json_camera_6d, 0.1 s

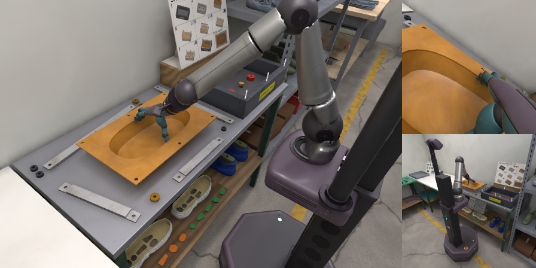R -164 -4 970, -12 79 60, -81 -43 41, 96, tips 18 -15 119, 21 132 105, 4 132 108, -12 132 104, -31 125 83. Base. Camera 1509, 7 -77 -64
{"arm": {"position": [-0.164, -0.004, 0.970], "rotation": [-0.580, 0.436, -0.688, -0.806, -0.431, 0.406], "gripper": 0.096, "thumb": [0.018, -0.015, 0.119], "index": [0.021, 0.132, 0.105], "middle": [0.004, 0.132, 0.108], "ring": [-0.012, 0.132, 0.104], "little": [-0.031, 0.125, 0.083]}, "base": [0.000, 0.000, 0.000]}

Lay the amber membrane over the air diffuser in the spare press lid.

{"arm": {"position": [-0.163, -0.011, 0.964], "rotation": [-0.579, 0.436, -0.688, -0.806, -0.432, 0.405], "gripper": 0.096, "thumb": [0.026, -0.056, 0.080], "index": [0.022, 0.145, 0.094], "middle": [0.003, 0.148, 0.096], "ring": [-0.016, 0.147, 0.089], "little": [-0.031, 0.125, 0.083]}, "base": [0.000, 0.000, 0.000]}
